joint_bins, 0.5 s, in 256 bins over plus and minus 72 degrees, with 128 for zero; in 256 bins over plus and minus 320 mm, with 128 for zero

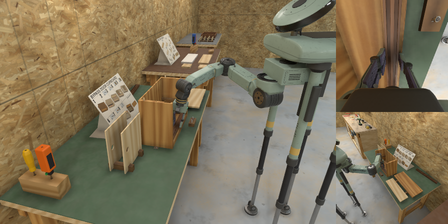R joints 75 101 -93 116 -89 78 -29, 681 -139 46, 15 -5 -99, -93 32 -15, 31. Torso joints 603. Base. Camera 790 1073 731, -4 -89 -45, -100 5 -2

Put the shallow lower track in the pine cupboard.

121 126 127 114 140 136 119 46 128 128 128 128
